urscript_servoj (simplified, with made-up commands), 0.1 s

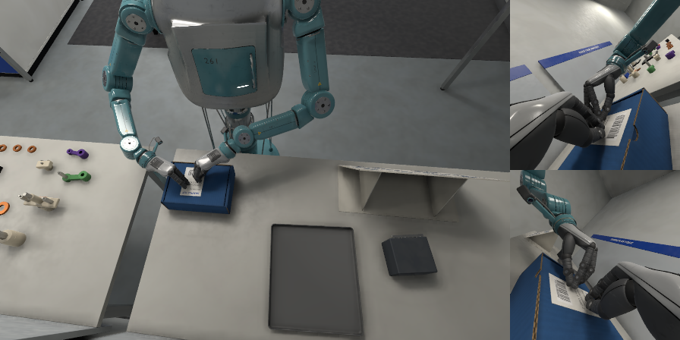R joints 2 39 -19 97 -66 35 98, 431 -174 917, 35 53 -77, 48 61 63, 0, tips 14 44 123, 22 53 126, 4 51 126. L joints 37 18 -77 95 -6 -24 48, 407 -122 916, 29 -45 -84, -51 67 -54, 0, tips 17 -44 123, 22 -55 127, 4 -50 125. Torso joints 403. Base. Camera 821 112 1791, -44 -3 -90, 2 100 -5
right: servoj([0.0359, 0.6869, -0.3391, 1.6903, -1.1532, 0.6035, 1.7076])
right: rq_move(255)
right: set_thumb([0.014, 0.044, 0.123])
right: set_index([0.022, 0.053, 0.126])
right: set_middle([0.004, 0.051, 0.126])
left: servoj([0.6496, 0.3059, -1.3455, 1.6607, -0.0966, -0.4276, 0.8385])
left: rq_move(255)
left: set_thumb([0.017, -0.044, 0.123])
left: set_index([0.022, -0.055, 0.127])
left: set_middle([0.004, -0.050, 0.125])
set_torso([0.403])
set_base([0.000, 0.000, 0.0000])

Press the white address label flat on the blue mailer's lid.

right: servoj([-0.0399, 0.7066, -0.3214, 1.7522, -1.1459, 0.5778, 1.6932])
right: set_thumb([0.015, 0.042, 0.125])
right: set_index([0.021, 0.049, 0.126])
right: set_middle([0.004, 0.050, 0.125])
left: servoj([0.7022, 0.2825, -1.3547, 1.5781, -0.0506, -0.3871, 0.8349])
left: set_thumb([0.016, -0.047, 0.122])
left: set_index([0.021, -0.046, 0.124])
left: set_middle([0.004, -0.048, 0.124])
set_base([0.000, 0.000, 0.0001])
